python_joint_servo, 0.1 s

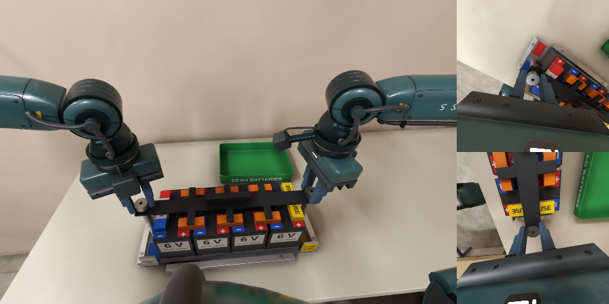R joints 114 62 -112 131 -81 83 155, 336 -228 143, -1 0 -100, 100 3 -1, 25. L joints 117 34 -115 120 -74 72 93, 368 114 143, 0 0 -100, 26 -97 0, 25. Torso joints 351. Base. Head -10 42. Camera 111 -15 486, 73 -13 -67, -17 -98 0
right.servo_j([1.998, 1.079, -1.954, 2.286, -1.414, 1.444, 2.702])
right.gripper.move(0.025)
left.servo_j([2.047, 0.600, -2.011, 2.094, -1.298, 1.257, 1.627])
left.gripper.move(0.025)
torso.move(0.351)
base.move(0.000, 0.000, 0.000)
head.move(-0.175, 0.733)

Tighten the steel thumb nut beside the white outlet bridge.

right.servo_j([1.996, 1.073, -1.954, 2.276, -1.410, 1.442, 2.715])
right.gripper.move(0.000)
left.servo_j([2.002, 0.616, -1.961, 2.093, -1.326, 1.296, 1.148])
left.gripper.move(0.000)
